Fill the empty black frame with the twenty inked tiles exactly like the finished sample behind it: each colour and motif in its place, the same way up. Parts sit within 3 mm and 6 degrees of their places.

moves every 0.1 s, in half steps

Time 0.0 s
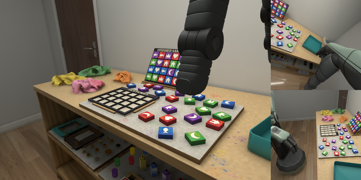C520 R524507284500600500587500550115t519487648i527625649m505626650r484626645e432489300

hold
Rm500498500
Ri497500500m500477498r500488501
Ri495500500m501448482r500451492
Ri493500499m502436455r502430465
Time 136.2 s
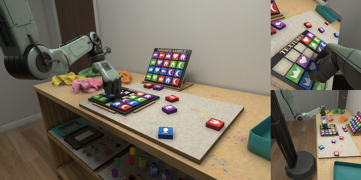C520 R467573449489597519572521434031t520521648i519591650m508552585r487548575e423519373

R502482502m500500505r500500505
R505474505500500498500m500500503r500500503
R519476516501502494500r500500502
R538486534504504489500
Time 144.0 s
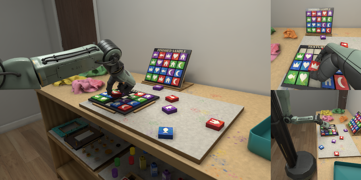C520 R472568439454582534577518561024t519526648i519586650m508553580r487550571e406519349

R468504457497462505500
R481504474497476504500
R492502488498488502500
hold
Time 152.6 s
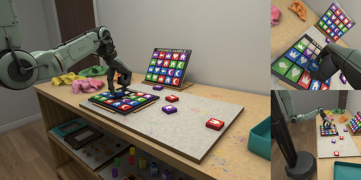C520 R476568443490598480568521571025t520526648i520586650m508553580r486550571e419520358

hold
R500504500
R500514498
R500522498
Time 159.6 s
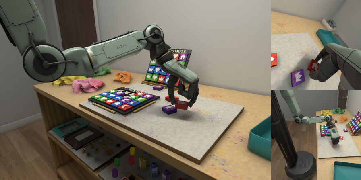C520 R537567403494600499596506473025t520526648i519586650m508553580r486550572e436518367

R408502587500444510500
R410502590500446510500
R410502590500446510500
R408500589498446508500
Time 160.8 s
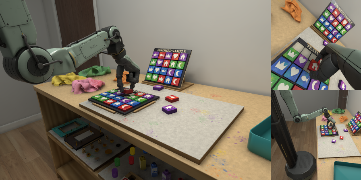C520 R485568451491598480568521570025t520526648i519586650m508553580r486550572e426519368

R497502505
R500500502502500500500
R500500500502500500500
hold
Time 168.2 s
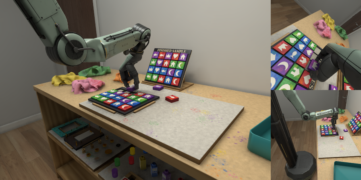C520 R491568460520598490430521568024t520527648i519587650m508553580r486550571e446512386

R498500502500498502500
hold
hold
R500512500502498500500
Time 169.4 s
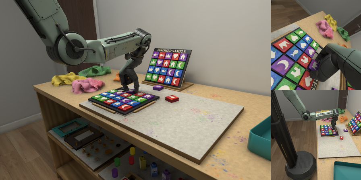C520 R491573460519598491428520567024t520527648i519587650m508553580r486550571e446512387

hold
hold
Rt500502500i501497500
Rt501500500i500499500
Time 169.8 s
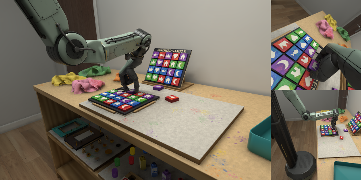C520 R491573460519598491428520567024t520526649i520587650m508553580r486550571e446512387

Rt500499500i500501500
hold
Rt500499500i500501500
Rt500499500i500502500
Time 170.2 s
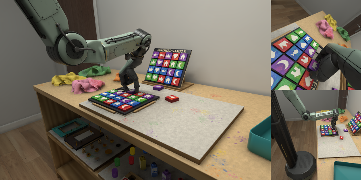C520 R491573460519598491428520567026t520525649i519589650m508553580r486550571e446512387

Rt500498500i500502500
Rt500498500m500500502r500499502
Rt500498500m500500505r500499505
Rm500500507r500499506
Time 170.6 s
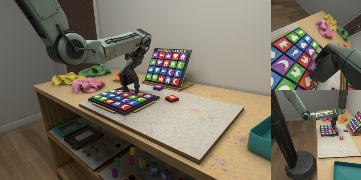C520 R491573460519598491428520567029t520523649i519590650m508552584r486549575e446512387

R500496500t500497500i500502500m500500506r500499505
R500488500
R502482498m500500502r500500502
R507476497r500500501
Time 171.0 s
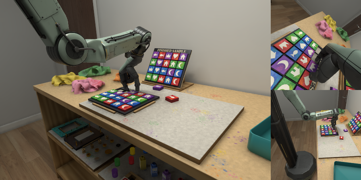C520 R491570460519598491428520566033t519521648i519592650m508552589r486549579e446512386

R525476489501504504500
R552484478503510507500
R578494467504514509500
R601498458506518511500
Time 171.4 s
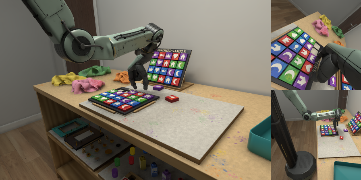C520 R504567455513599493433514573033t520520648i519592650m508552589r486548579e453510386

R614500452508520512500
R616500451508522512500
R610502451508522512500
R601506456507518507500
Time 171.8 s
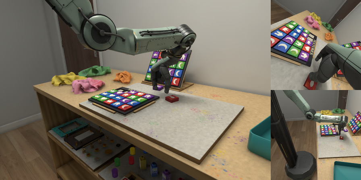C520 R529568444502600498445503583033t520520648i519592650m508552589r486548579e470501385

R577506465505514505500
R547504479504510503500
R522504490
R507502497
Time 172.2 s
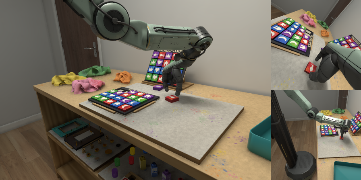C520 R538569440500600500449500586033t519520648i519592650m508552589r486548579e481494384

hold
hold
R502514500
R502528500
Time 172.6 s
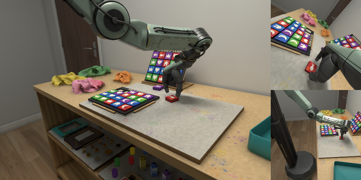C520 R538571440500600500449500586033t519520648i519592650m508552589r486548579e481494384

R500532502
R500526502t500502500i500498500
R498518502t500505500i500495500
R498508500i500494500
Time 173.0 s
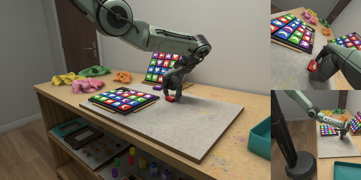C520 R538577441500600500449500586028t520523649i519589650m508552589r486548579e483492385

R500502500t500504500i500494500
Rt500499500i500499500
Rt500503499i500496499m500500499r500500499
R500498500t500504499i501495499m500500496r500500496
R500488500t500505499i501495499
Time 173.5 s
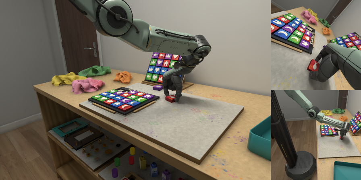C520 R538576441500600500449500586025t520525648i520586650m508552587r486549578e483492385

R500476500500502500500m500500496r500500496
R498464500502504500500t500504500m500500496r500500497
R494458501502508502500m500500496r500501497
R484470507502524502500
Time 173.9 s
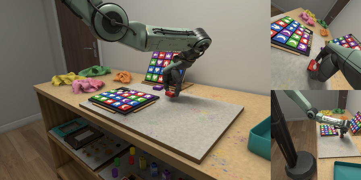C520 R538569441500600501452500588025t519525648i520585650m508552582r486549573e479496383

R472486515502542502500
R461494519504552503500
R459498520504556503500m500501499r500501499
R459502520504558503500
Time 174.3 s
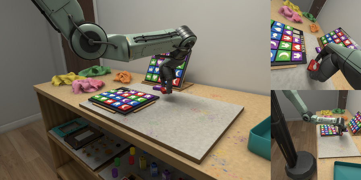C520 R530567444499600502487498599025t519525649i520585650m508553581r486550572e462508377

R459502520506562501500
R457502522506562499500
R457500520506558499500
R459500520504554499500
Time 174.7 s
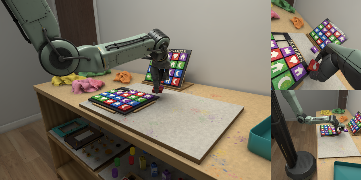C520 R521567449500600506533494594025t519525649i520585650m508553580r486550571e443516371

R463502519504552499500
R466502517504548499500
R468502516502544498500
R470500514503542496500
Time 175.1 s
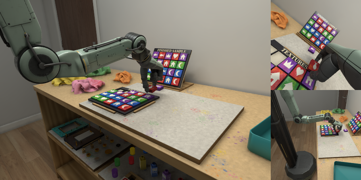C520 R514567453503600508565492576025t519525649i520585650m508553580r486550571e430519367

R470500514503542496500
R468500516502542498500
R470502516502542498500
R470500516503542496500
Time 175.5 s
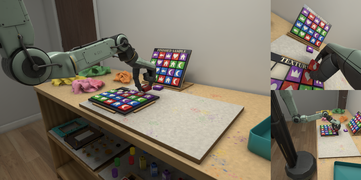C520 R507567456508599509585489551025t519525649i520585650m508553580r486550571e425520365

R470500516503544496500t501505499
R468500518502546498500
R468500518502546498500
R465502519501550496500
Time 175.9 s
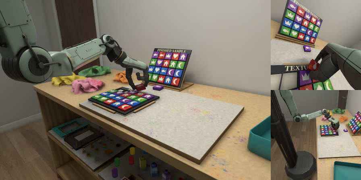C520 R501567459513599507597486519025t520525648i520586650m508553580r486550571e425519369

R461502522501556496500
R458500526500560498500
R454500527498566498500
R452502527498570498500
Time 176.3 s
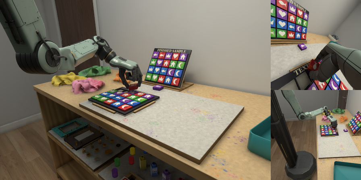C520 R492567464519598502595482473025t520525648i520586650m508553580r486550571e426516385

R454504527498566498500
R460504524496560497500
R472502517496544499500
R484500509498526502500
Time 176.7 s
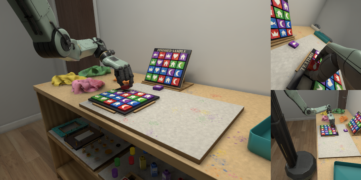C520 R483568469522597492574479436025t520525648i520586650m508553580r486550571e428507406

R493502503499512504500
hold
R500500498
hold
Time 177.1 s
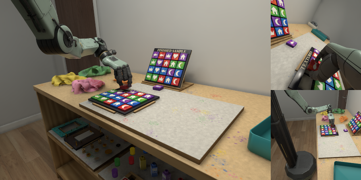C520 R482568469520598491571479432025t520525648i520586650m508553580r486550571e429506409

R500502500
R500510500500500502500
R500520500499500504500
R502518500
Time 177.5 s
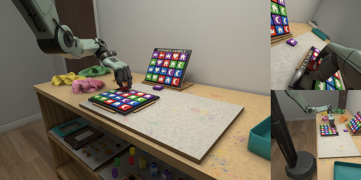C520 R482570469518598490571480432025t520525648i520586650m508553580r486550571e429505409

R502512500
R498506500
R496504499
R496504499
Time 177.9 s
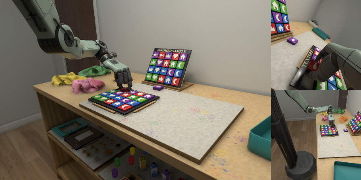C520 R482572469518598490571480432025t520525648i520586650m508553580r486550571e429505410

R500506500
hold
R500502500
hold
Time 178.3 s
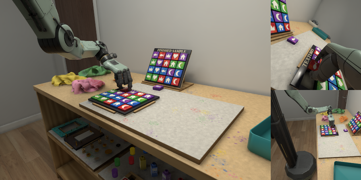C520 R482573469518598490571480432025t520526648i520586650m508553580r486550571e429505410

R500500500
hold
hold
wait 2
R502500500
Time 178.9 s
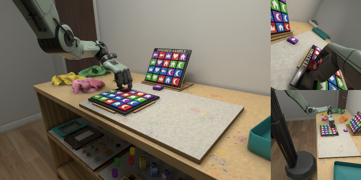C520 R482573469518598490571480433025t520526648i520586650m508553580r486550571e429505410

hold
hold
hold
Rt501502500i500497500
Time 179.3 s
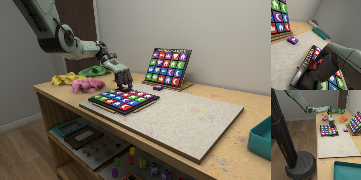C520 R482573469518598490571480433025t520526648i520586650m508553580r486550571e429505410

Rt500501500i500499500
Rt500499500i500501500
hold
Rt500499500i500501500
Rt500499500i500501500
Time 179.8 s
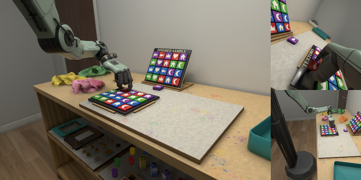C520 R482573469518598491571480433027t520524648i520587650m508553580r486550571e429505410

Rt500499500i500502500
hold
R500496500t500498500i500503500m500499504r500499504
R500490500t500497500i500503500m500499506r500499506
